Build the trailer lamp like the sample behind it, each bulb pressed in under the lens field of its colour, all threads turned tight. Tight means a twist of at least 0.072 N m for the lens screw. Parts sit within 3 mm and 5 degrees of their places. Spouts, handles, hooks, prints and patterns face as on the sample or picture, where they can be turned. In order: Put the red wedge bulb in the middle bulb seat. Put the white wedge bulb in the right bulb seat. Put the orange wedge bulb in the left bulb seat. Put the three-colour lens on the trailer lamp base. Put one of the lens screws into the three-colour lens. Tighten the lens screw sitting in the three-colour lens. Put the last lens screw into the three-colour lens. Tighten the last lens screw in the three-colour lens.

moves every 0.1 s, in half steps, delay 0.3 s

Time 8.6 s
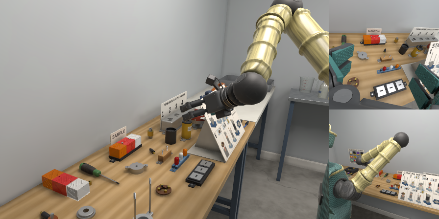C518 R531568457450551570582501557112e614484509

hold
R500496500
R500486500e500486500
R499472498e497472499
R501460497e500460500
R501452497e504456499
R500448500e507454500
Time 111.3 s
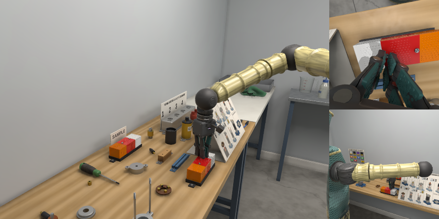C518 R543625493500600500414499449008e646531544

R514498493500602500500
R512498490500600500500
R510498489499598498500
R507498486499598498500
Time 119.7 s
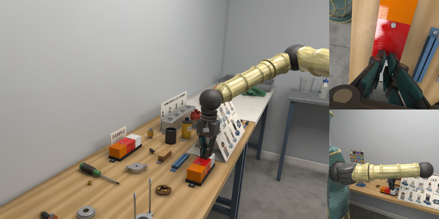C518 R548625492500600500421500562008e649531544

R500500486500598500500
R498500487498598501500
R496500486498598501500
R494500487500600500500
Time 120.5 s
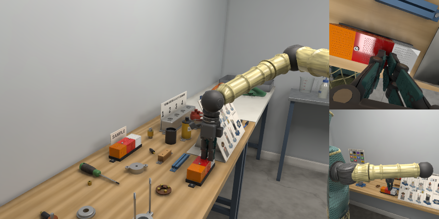C518 R548625488500600500555500584008e648531544

R487500494500604500500
R486500497500602500500
R486500500500602500500
R487500502500602500500
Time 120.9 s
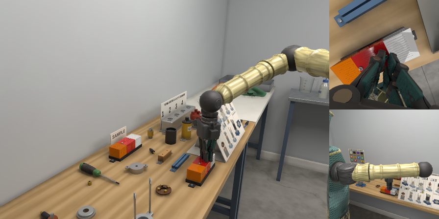C518 R546625486500600499597500524008e646531544

R489500505500602500500
R491500504500580500500e522578497
R496500501500540500500
hold
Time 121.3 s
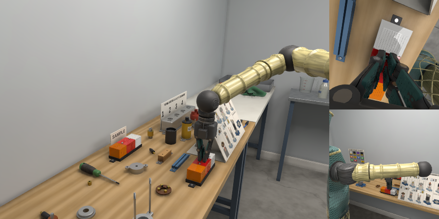C518 R544625487500600500586499450008e643532544

hold
hold
R499500498500498500509
hold
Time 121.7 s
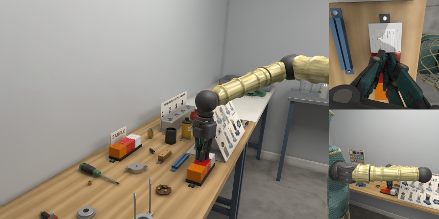C518 R543625487501600500569499428008e645541544

hold
hold
R503502498500478500500
R507500496500436500500
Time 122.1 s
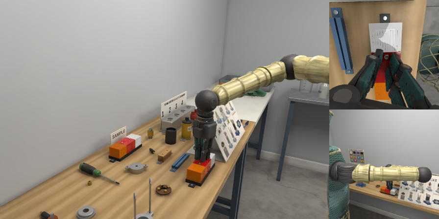C518 R543625487501600500570499428017e645541544

R509500492500406500500
R512500492498396501500e510496501
R512498497500396500500e510496501
R512498500500398500500e510496501
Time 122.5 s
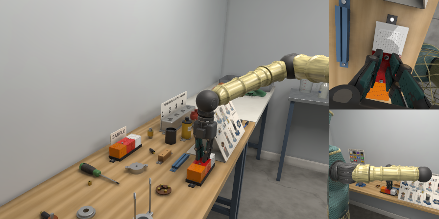C518 R544625487500600500588500453017e646540544

R511498502500398500500
R512500504500398500500
R510498505500400500500
R509498506500402500500e513494501
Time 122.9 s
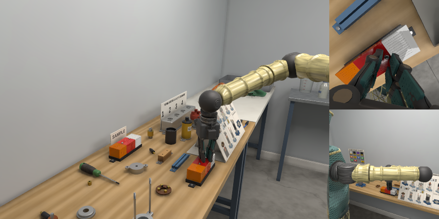C518 R546625486500600500596500528017e648539544

R505500508500402500500e510496501
R504500509500402500500e507496500
R502498511500400500500e504494499
R499500510500400500500e503490501
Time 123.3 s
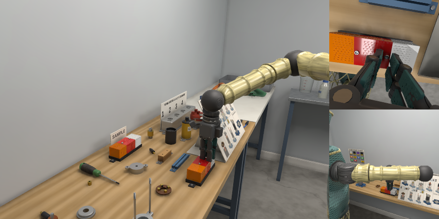C518 R548625488500600500551500586017e650537544

R498500511500402500500e500492500
R497500509500402500500e497494499
R494500509500402500500e501496502
R491500508500402500500e493494500
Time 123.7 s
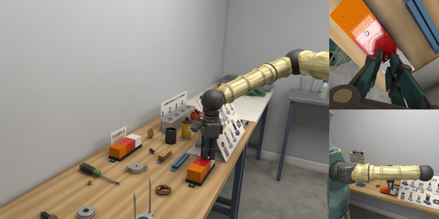C518 R549625490500600500479500598017e651535544

R490500507500402500500e493496500
R489498505500400500500
R489500502500398500500
R488498500500398500500
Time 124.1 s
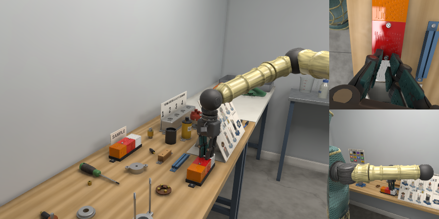C518 R547625492500600500419500558017e651534544

R489498498500398500500e486494500
R488500496500396500500e488498500
R488500493500396500500e488500500
R489500490500398500500
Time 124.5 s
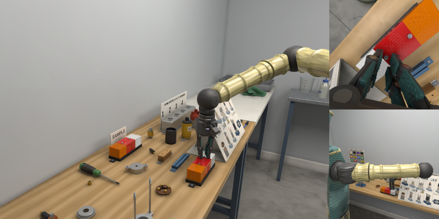C518 R545625493500600500401500486017e648532544

R492502488500396500500
R494500487500394500500e486492497
R497500488500392500500e490498499
R498502487498392501500e491498501
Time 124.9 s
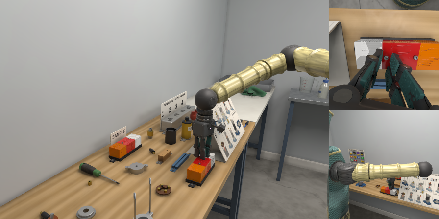C518 R543625492500600500439500421017e645531544

R500502488498410501500e493498500
R499502491500450500500e494498499
hold
R499502498
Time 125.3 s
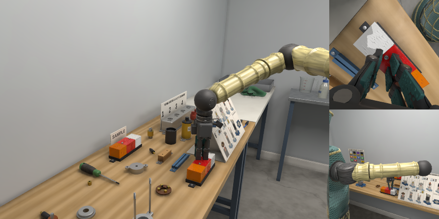C518 R542625489500600499514499401017e643530544

hold
R500502500500502500491
hold
hold
R499500498500500500497
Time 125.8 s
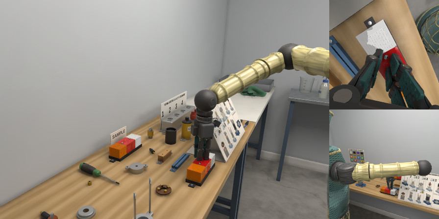C518 R542625488500600500527500404017e642530544

hold
hold
R500500500500518500500
R499500506500560500500
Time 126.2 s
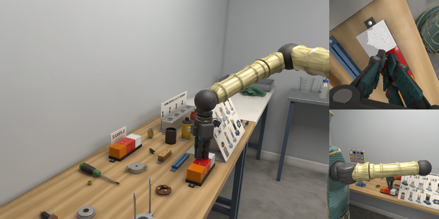C518 R542625489500600500527500404008e642530544

R499500510500594500500
R502500511500606500500e511508502
R504500509500606500500
R507500507500606500500
